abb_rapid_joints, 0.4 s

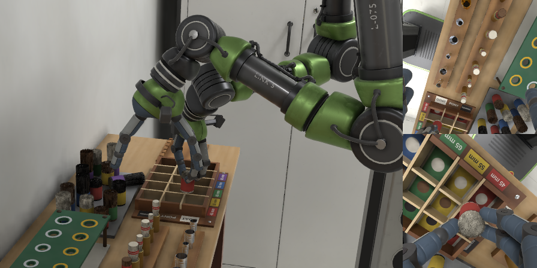R joints -42 -16 107 -40 -90 -92, 338 -88 91, 1 0 -100, -68 73 -1, 21, tips 0 -19 145, 12 19 146, -12 18 147. L joints -20 -22 134 -22 -79 -147, 360 161 223, 0 0 -100, 96 26 0, 126, tips 0 75 145, 12 -74 147, -12 -74 147. Torso joints 821. Base. Camera 160 1187 675, 11 -93 -36, -99 -14 5
T_ROB_R: MoveAbsJ [-41.8,-15.6,107.4,-40.4,-90.3,-92.1], vmax, fine, tool0;
T_ROB_R: g_MoveTo 21.0;
T_ROB_R: Set_thumb [0.0,-19.3,145.1];
T_ROB_R: Set_index [11.5,19.3,146.3];
T_ROB_R: Set_middle [-11.5,18.3,146.6];
T_ROB_L: MoveAbsJ [-20.3,-21.9,134.4,-22.3,-79.2,-146.9], vmax, fine, tool0;
T_ROB_L: g_MoveTo 126.1;
T_ROB_L: Set_thumb [0.0,75.2,145.4];
T_ROB_L: Set_index [11.5,-74.1,146.5];
T_ROB_L: Set_middle [-11.5,-74.1,146.5];
Set_torso [820.5];
Set_base [0.0,0.0,0.0];

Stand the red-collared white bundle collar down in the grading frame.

T_ROB_R: MoveAbsJ [-45.9,-16.2,106.9,-40.0,-91.9,-89.1], vmax, fine, tool0;
T_ROB_R: g_MoveTo 6.3;
T_ROB_R: Set_thumb [0.0,-9.0,141.7];
T_ROB_R: Set_index [11.5,11.8,143.9];
T_ROB_R: Set_middle [-11.5,9.9,144.3];
